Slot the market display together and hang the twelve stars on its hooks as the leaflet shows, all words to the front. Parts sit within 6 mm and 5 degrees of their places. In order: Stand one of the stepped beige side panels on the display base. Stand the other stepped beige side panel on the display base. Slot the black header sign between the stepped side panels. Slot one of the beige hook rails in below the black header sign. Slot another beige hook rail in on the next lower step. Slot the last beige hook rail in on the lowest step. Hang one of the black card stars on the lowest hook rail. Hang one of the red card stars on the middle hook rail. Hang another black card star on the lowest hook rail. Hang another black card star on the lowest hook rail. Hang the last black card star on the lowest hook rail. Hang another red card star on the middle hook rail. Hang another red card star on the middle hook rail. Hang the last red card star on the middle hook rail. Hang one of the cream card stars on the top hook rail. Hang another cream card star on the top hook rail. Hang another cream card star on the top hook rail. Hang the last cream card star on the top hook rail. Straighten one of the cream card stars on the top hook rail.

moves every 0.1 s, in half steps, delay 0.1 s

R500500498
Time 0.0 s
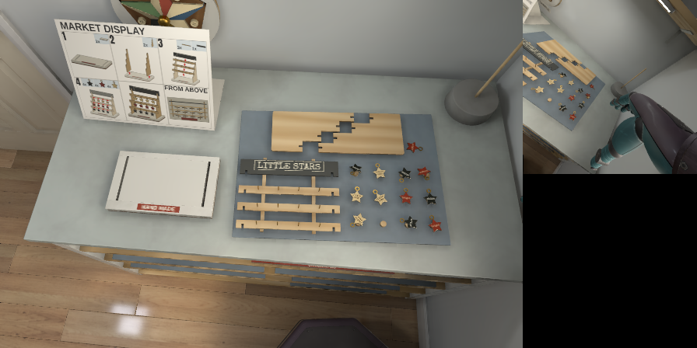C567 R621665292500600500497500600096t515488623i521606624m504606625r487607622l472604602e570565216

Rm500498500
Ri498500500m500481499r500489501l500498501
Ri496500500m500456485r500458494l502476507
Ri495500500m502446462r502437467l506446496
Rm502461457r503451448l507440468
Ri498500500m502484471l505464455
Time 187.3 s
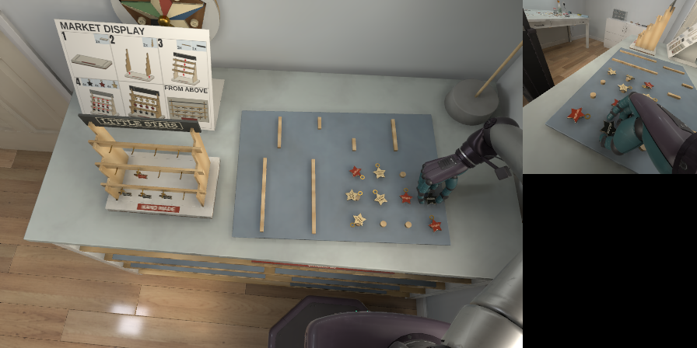C567 R608739332500590457400499498017t515524624i515569626m506543574r490540566l479539560e620639291

Rt500505500i500494500
hold
Rt500505500i500494500
Rt500505500i500494500
Ri500494500
Rt500502499i500496499
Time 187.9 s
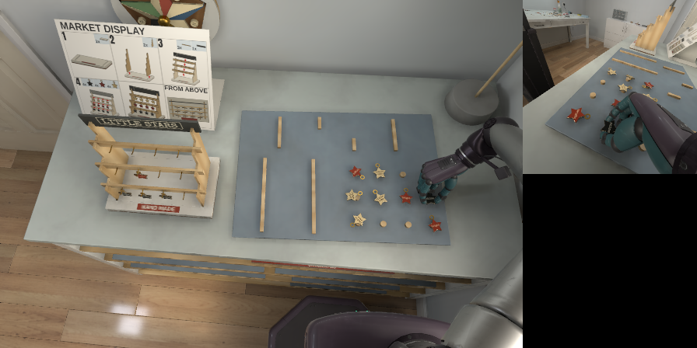C567 R608739332500590456400499498009t515529625i515563626m506543574r490540566l479539560e620639291

Rt500506498i501493497m500500498r500500498l500500498
Rt500505499i501495498m500500497r500500497
R500496498t500505499i500497499r500500497l501500497
R500492498t500504499m500500497r500501498
R498480498t500505499m500500497r500501498l500501498
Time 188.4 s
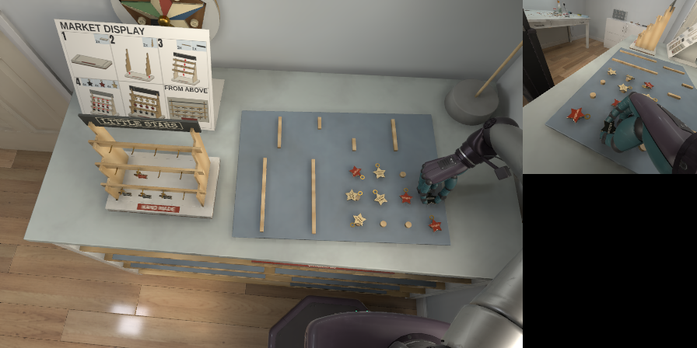C567 R607739331500590456400499498009t515529625i515561626m506544571r490540563l479539557e620639291

R496464499
R481450496506500499500
R453442492512502499500e524426472
R412446485522502499500e529408458
R374460480533502501500e529412454
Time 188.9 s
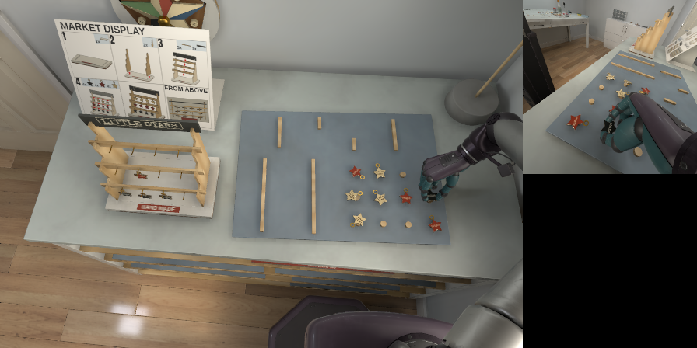C567 R605732331500591459400499499009t515529624i515561626m506544569r490541561l479540555e622631289

R345476476541502499500e521420458
R330488475545504500500
R326492474547504499500
R326494474548504501500t501505499i501496499l500500499
R326494474548504501500i501495498m500500499r499500499
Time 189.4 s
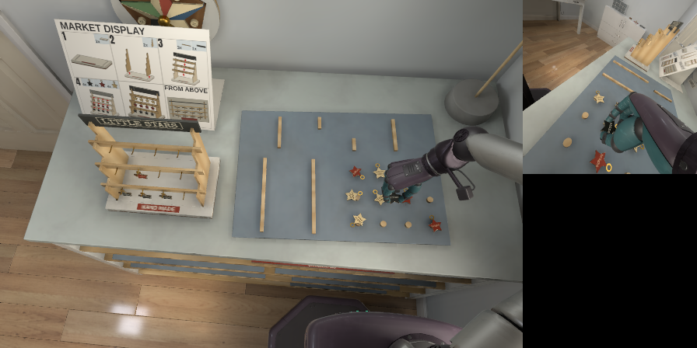C567 R576728328501599484400501500009t515529624i515561626m506544569r490541561l479540555e626616282

R326496474548504501500t501506498m500500498
R326496476549504499500r500501498
R326498474549504499500l501501499
R326498474549504499500
R326498474548504501500e348480617
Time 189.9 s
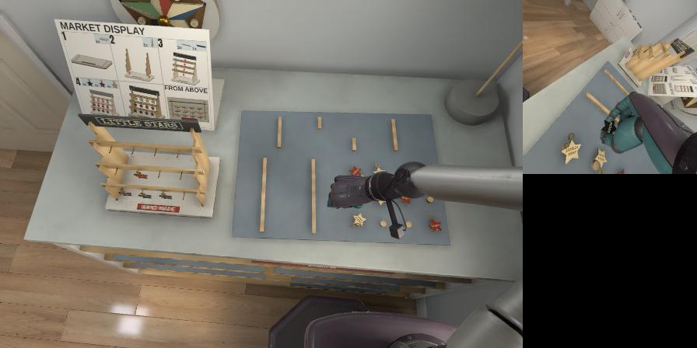C567 R541727325501599517400501503008t515530624i516562625m506544567r490542559l478540554e618609289

R326500476548504501500e320496617
R328500476547504499500e303516607
R330502473549504497500e293534593
R330502473549502497500e289554571
R330504475549502497500e290568550
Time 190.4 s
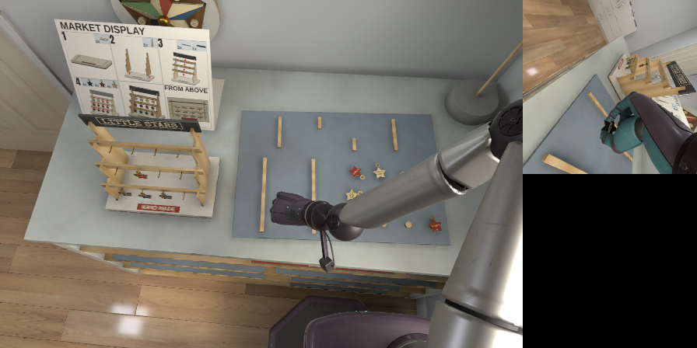C567 R505727321502588547400499506008t515530624i516562625m506544567r490542559l479541554e582609311

R328504476549502499500e293578529
R328504476549504499500e297582508
R328504476549504499500e302584486
R329504478549504499500e307584464
R328506482549504497500
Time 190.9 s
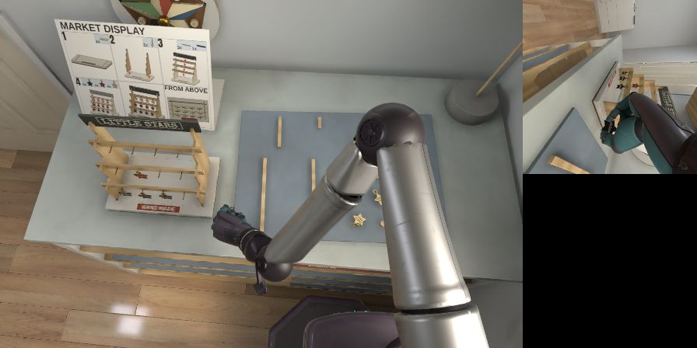C567 R470727318504568573400498507008t515530624i516562625m506544567r490542559l479541554e541623317

R348510498543504498500
R382514523533502499500e401558455
R427516539523500501500
R467516544
R490512535
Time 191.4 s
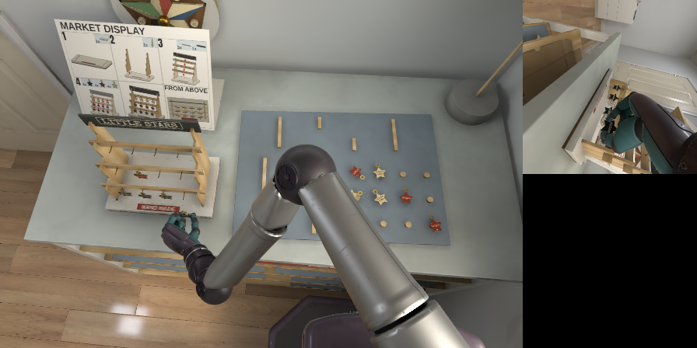C567 R442728320506546589400497509008t515530624i516562625m506544567r490542559l479541554e514636308

R499506523t500504499i500495499
R501502512500500500500i500496499r500500501
Rm500500501l500499501
hold
R502498500
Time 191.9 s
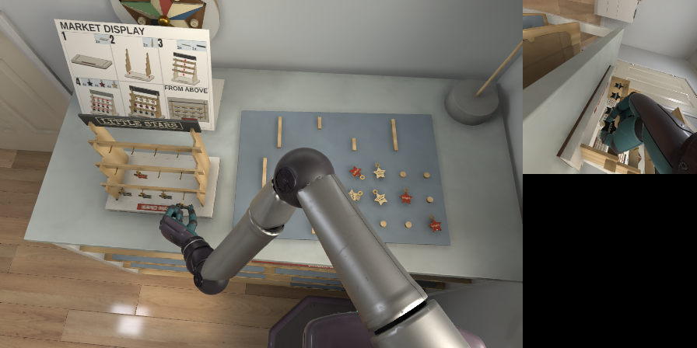C567 R441730325506544590400496508008t515529624i515562625m506544567r490542560l479541554e514637308

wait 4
R503498497
hold
hold
R503498497
hold
hold
R504500507504500499500
R506500515508500498500
R507502521
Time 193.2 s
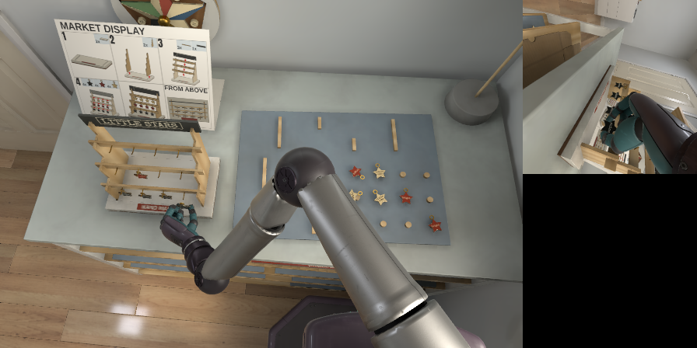C567 R441730325506543590400496508008t515529624i515562625m506544568r490542560l479540554e514637308

R505504521
R504504519
R504504518
R503502512
R504502507
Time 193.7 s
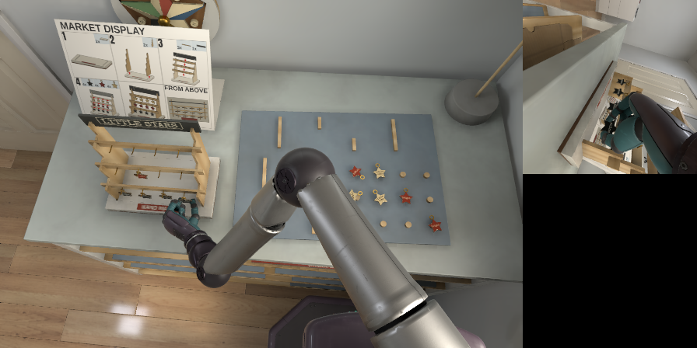C567 R442731330506541591400497508008t515529624i515562625m506544568r490542560l479540554e514638308

hold
hold
hold
R502500500t500503500i500497500
R502502498t500501500i500499500
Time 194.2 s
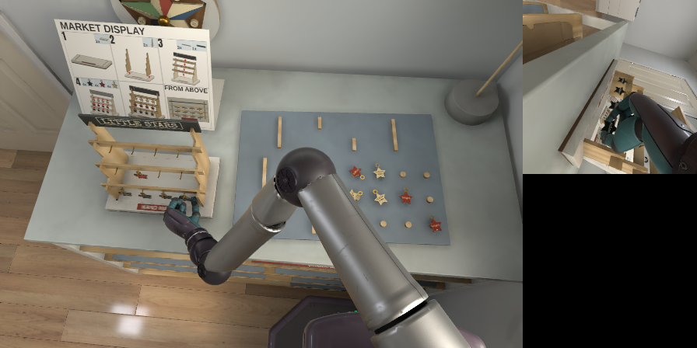C567 R442731331506541591400497508008t515529624i515562625m506544568r490542560l479540554e515638308

R501502494t500499500i500501500
R500500484t500497500i500503500
R499496467e493508495
R501490451500502500500e490508494
R515482439495510505500t501500500i500502500m500500502r500500502l500500502
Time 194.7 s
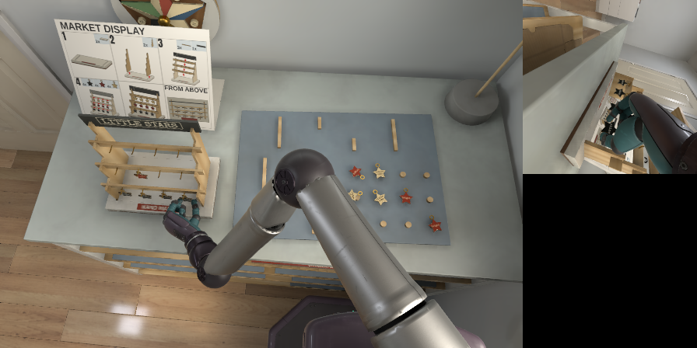C567 R442731328506541591400497508013t515527624i515565626m506544568r490542560l479540554e514639308

R534478435488520511500m500499504l500499503
R564482446480532519500m500500505
R588488461472542523500m500500503r500500502l501499502
R603494476469548528500m500500502e571520531
R610496487468552530500r499500502l500500502e585530532
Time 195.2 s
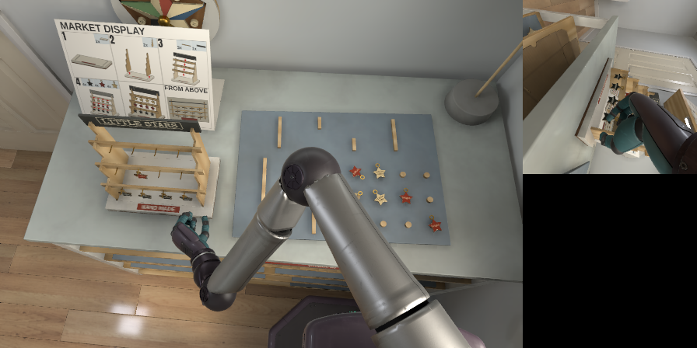C567 R452729317517552583404489527013t516527624i515567626m506543573r490542563l479539558e517640309

R612498497468554532500m500500501e595528531
R614500505468556532500r500499501e607530529
R616500514471556533500r500499501
R618500522473558535500
R620498530474558539500r500499501e636520512
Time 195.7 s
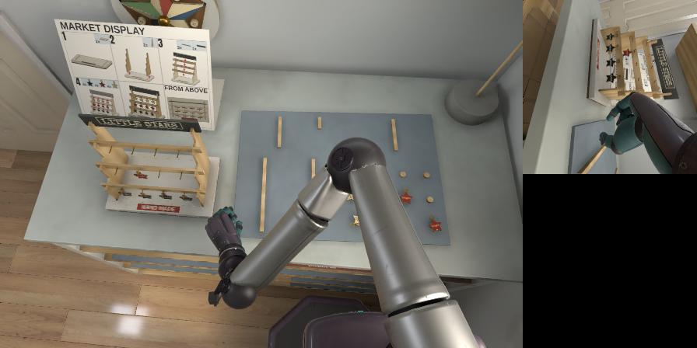C567 R476730317530575559425480564013t516527624i515567626m506543574r490541565l478539559e537645316

R621498534476558540500e646520503
R623494535479560542500e652516494
R625492535481562543500e656512483
R625488533484562545500e657510470
R626486531486564544500e662512457
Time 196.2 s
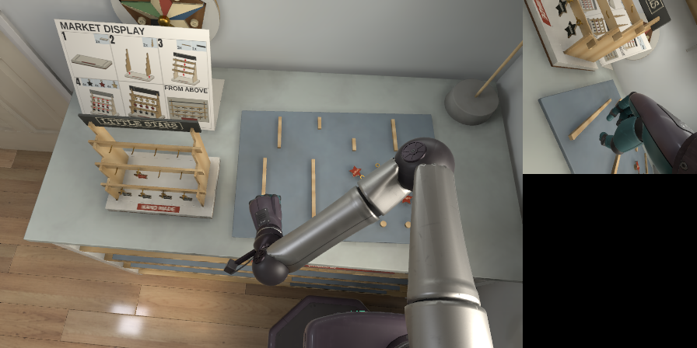C567 R500730324525591533466476591013t516527624i515567626m506543574r490540566l478539559e567648317

R626482533488564546500e659508443
R629480534490564547500e660504428
R632480546494566546500e653500418
R636480555497566548500e648500402
R637482571499568548500e634498397
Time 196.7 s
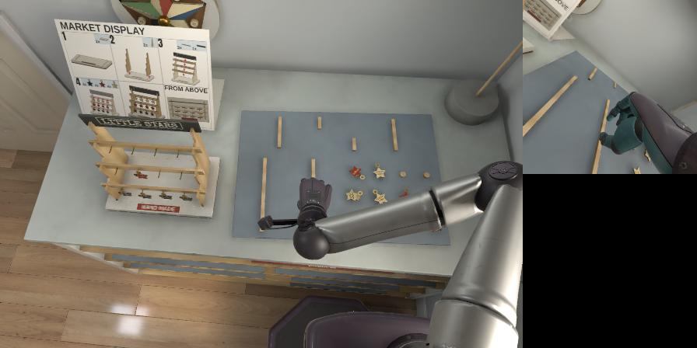C567 R525727331505598518517481597013t516527624i515567626m506543574r490540566l478539559e600649305

R640482583501566547500e619504391
R640490593502566547500e599512393
R636502592504564544500e575520405
R607528574504550534500e544534431
R573548551503534524500e520540454
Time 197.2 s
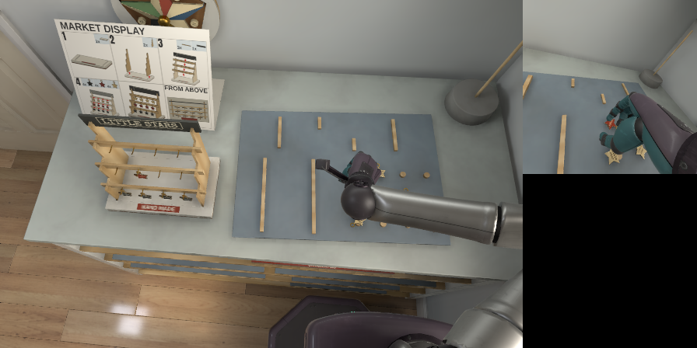C567 R552725349481596522563495578013t516527624i515567626m506543574r490540566l478539559e623651284

R538554524503518512500e503540477
R516546509t499500500
R504530501
R500518500
hold
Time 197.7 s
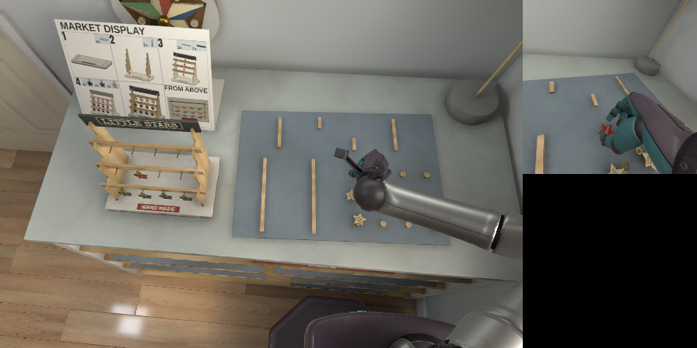C567 R559734354477594525571499570013t515527624i515567626m506543574r490540566l478539559e626657279

hold
R500500498
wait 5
R497500497
hold
hold
R500498498
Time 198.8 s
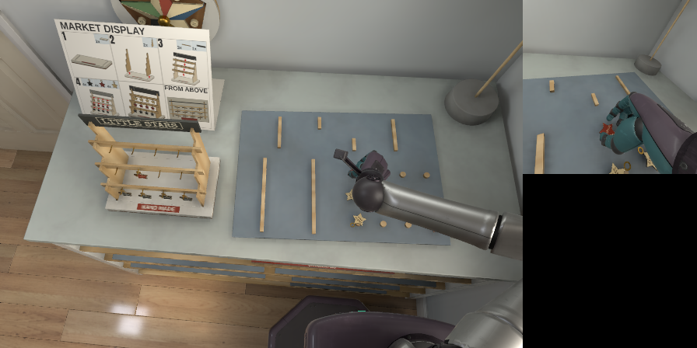C567 R559735354477594525571499570013t515527624i515567626m506543574r490540566l478539559e625658279

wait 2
R500510498500502500500t500498500i499502499
R500520498
R500524498i500502500
R500518500
hold
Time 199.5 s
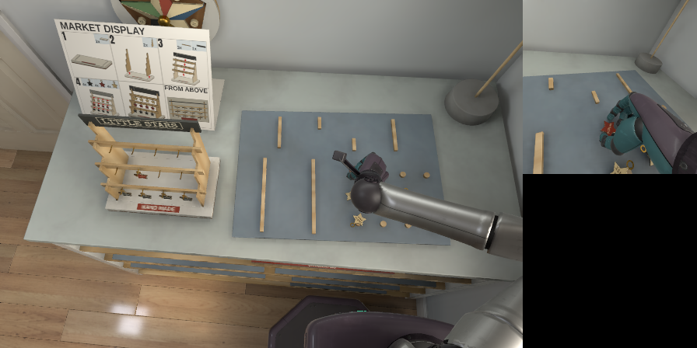C567 R559738354477594525572499570016t515525624i515569625m506543574r490540566l478539559e624659279

hold
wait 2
Rt501505500i500495500
hold
Rt500504500i500494500
Rt500504500i500494500
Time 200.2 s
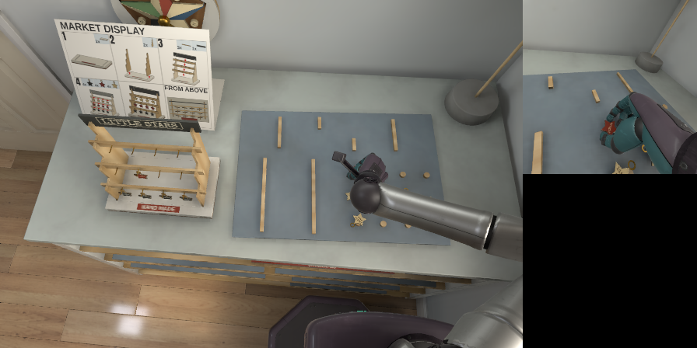C567 R559739354477594526572499570011t515528624i515566626m506543574r490540566l478539559e624660279

Ri500494500
Rt500502500i500496499
Rt500505499i501494498m500500498r500501498l501501498
Rm500500497r500500497
R500496498t500508498i501493498m500500497r500500497l501500497
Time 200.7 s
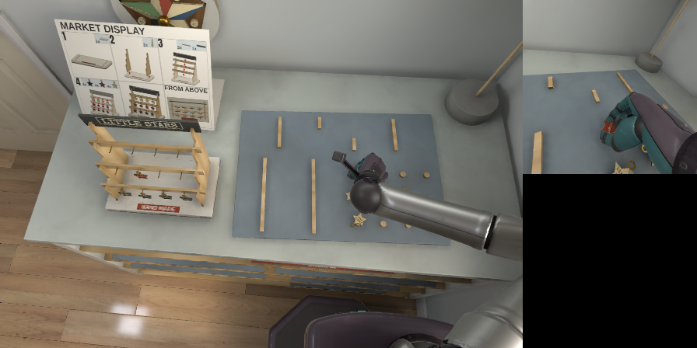C567 R559739354477594526572499570008t515529625i515562626m506543573r490540565l479539559e624660279

R500492498t501508498m500500497r500500497l500500498
R499482496m500500497r500500497l500500498e503496497
R499466496e506486499
R486452491499496496500m500500497r500501498l500501498e504478507
R461438482500486490500e492468527
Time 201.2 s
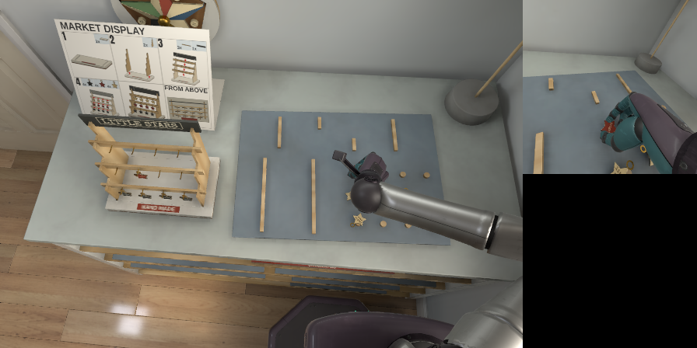C567 R559737354477594526572499570008t515530624i515562626m506544569r490540561l479540555e625659279

R425438470501474479500e475466551
R391446455501460469500e446468578
R364458443504452462500e420474598
R350468436503448458500e397482608
R345472433505446458500e379486608
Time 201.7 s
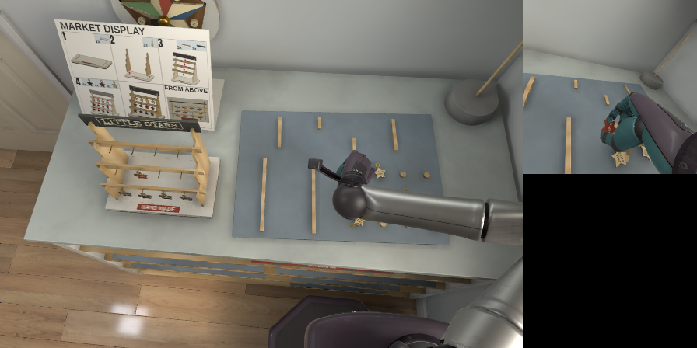C567 R544726348487596523557489582008t515530624i515562626m507544567r490541559l478541554e618653290

R345474433502444456500e362486604
R346476435504444456500e348482596
R346476435504444456500e337482585
R343478440506444455500e325484571
R341478442509444457500e317482554
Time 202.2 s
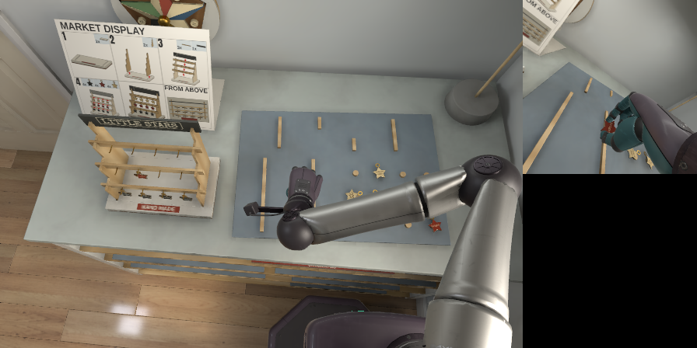C567 R513720335508597524515475596008t515530624i515562626m507544567r490541559l478541554e590650310

R340480448511444457500e316478538
R339482453512444456500e316474522
R339484459514446456500e317472505
R340484465519446457500e326470491
R340486473521446458500e333468477
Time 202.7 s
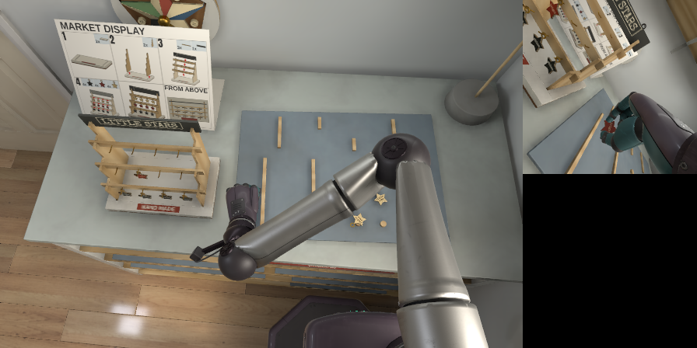C567 R481717325526589538469470590008t515530624i515562626m507544567r490541559l478541554e552645318

R343488478523446458500e351470468
R345490486526446459500e359470458
R349492494526448461500e374476453
R352494501528448463500e388480450
R356496506529450465500e400488447
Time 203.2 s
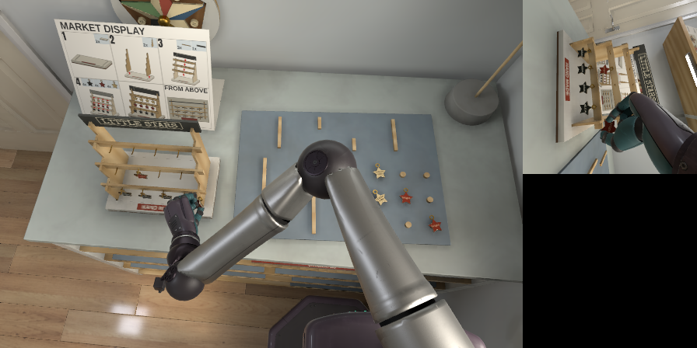C567 R449714322532572562430473566008t515530624i515562626m507544567r490541559l478541554e521639311

R357498510529450467500e409490445
R357496512531450466500e417496443
R360498516531448466500e425500443
R362500523531448466500e432512444
R381506536526454471500
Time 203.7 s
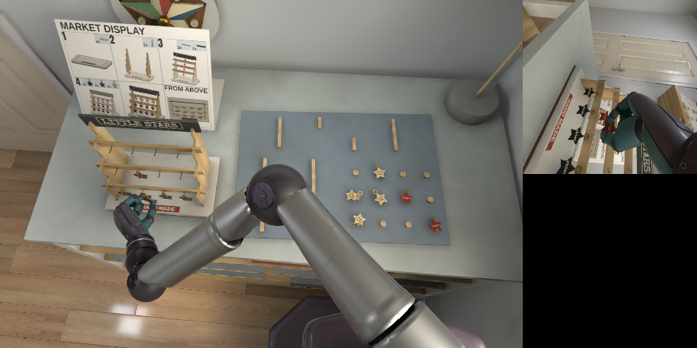C567 R418713325522549585407484533008t515530624i515562626m507544567r490541559l478541554e501638299

R411512551519466477500
R449516557513478487500
R480514554506488492500
R497512540
R504506526
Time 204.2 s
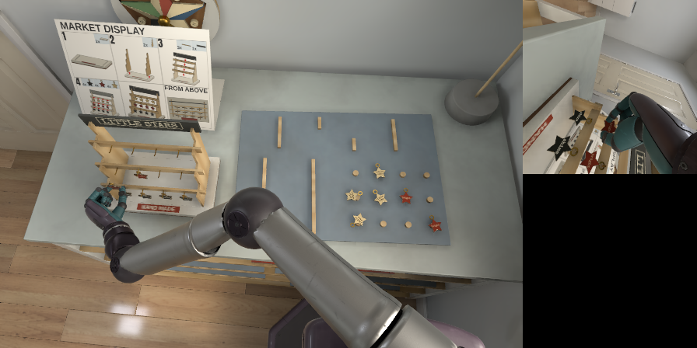C567 R400714334508534594401497510008t515530624i515562626m507544567r490541559l478541554e494641292

hold
R505502503
R504500499
hold
hold
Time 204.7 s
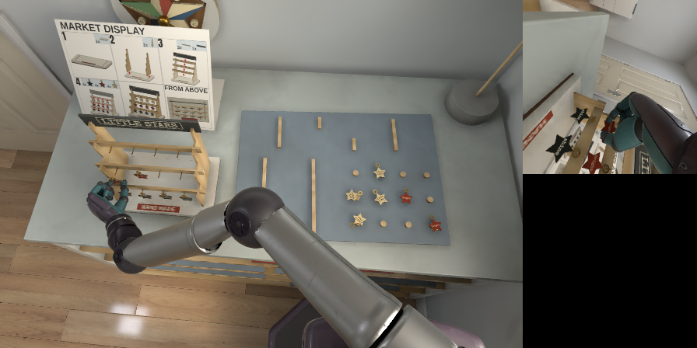C567 R400716338507534594400497509008t515530624i515562626m507544567r490541559l478541554e494642293

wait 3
R503496497
hold
hold
R504498499
hold
hold
R503498503496498501500
R505498511494498501500
R506500517
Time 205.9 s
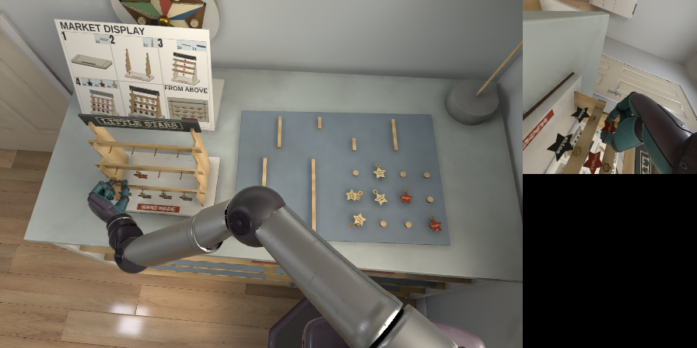C567 R400716338507534594400497508008t515530624i515562626m507544567r490541559l478541554e495641293

R504504519
R504504519
R504504518
R505504511
R504502507
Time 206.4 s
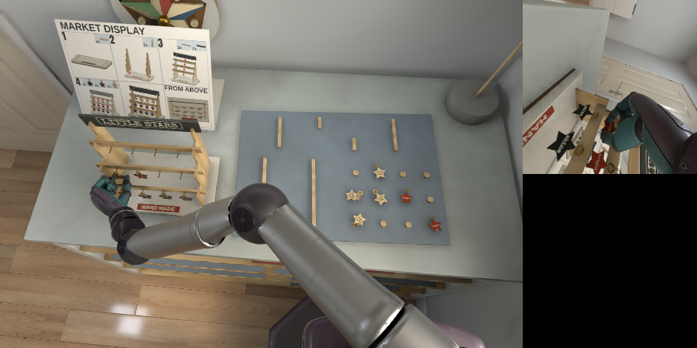C567 R401717342506536593400497508008t515530624i515562626m507544567r490541559l478541554e496642294

hold
hold
hold
R502500498t501506499i501495499
R502502498t500502500i500498500
R502502491t500499500i500501500
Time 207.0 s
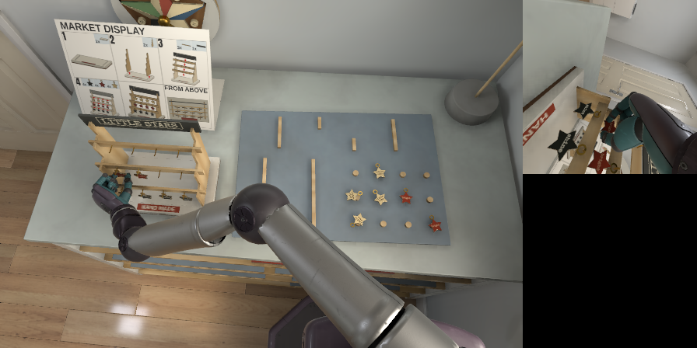C567 R401717343506536593400497508008t515530625i515562626m507544567r490541559l478541554e496642294

R500500484t500497500i500503500
R499494467t500496500i500504500
R501488451498500500500e498494498
R524480435492500502500t500499500i499503500m500500502r500500502l500500502
R555476428486502503500m500500505r500498503l500499504
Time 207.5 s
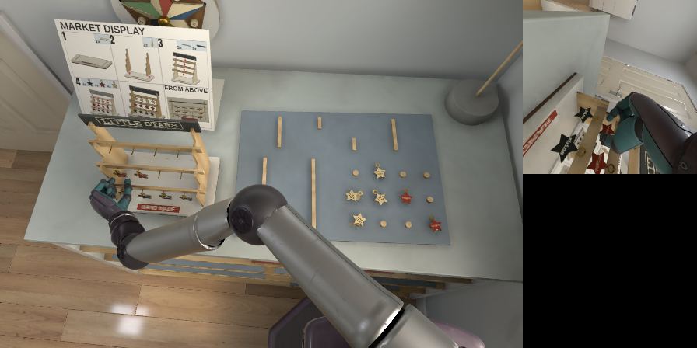C567 R401717338506537593400497508014t515526625i515567626m507544567r490541559l478541554e496642294

R600478434478502503500i500500499r500498503
R635482442470500503500m500500505r500499503l501499503
R660486453464500502500m500500502e626436582
R671488459460500503500m500500502r500500502e639446577
R673492460460502503500l500500501e647450567
